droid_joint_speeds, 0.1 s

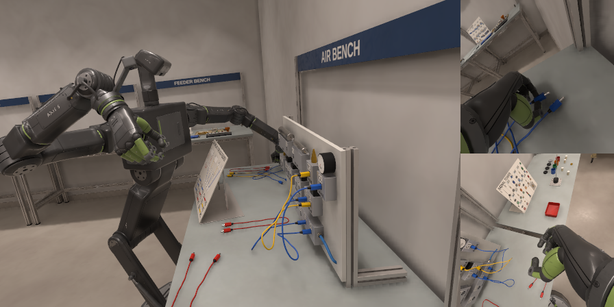R joints 80 97 -47 114 89 -83 100, 408 -439 415, 45 53 -72, 45 -83 -34, 14, tips 17 26 106, 17 67 108, 7 43 75, -10 40 66, -21 39 60. L joints 75 65 -115 60 -113 74 -47, 379 662 16, 2 6 -100, 55 -83 -4, 1, tips 16 -34 107, 19 -55 108, 6 -44 66, -10 -40 59, -21 -40 53. Torso joints 460. Base. Camera 802 -918 554, -42 87 -25, 91 41 -11

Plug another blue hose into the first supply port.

[0.00, 0.00, 0.00, 0.00, 0.00, 0.00, 0.00, 0.86, 0.000, 0.000, 0.000, 0.000, 0.000, 0.000, 0.000, 0.000, 0.000, 0.000, 0.000, 0.000, 0.000, 0.000, 0.000, 0.01, 0.00, 0.01, -0.02, 0.00, 0.01, -0.03, 1.00, 0.000, 0.000, 0.000, 0.000, 0.000, 0.000, 0.000, 0.000, -0.014, 0.000, 0.000, 0.000, -0.003, -0.004, -0.011, 0.000, 0.000, 0.000, 0.00]
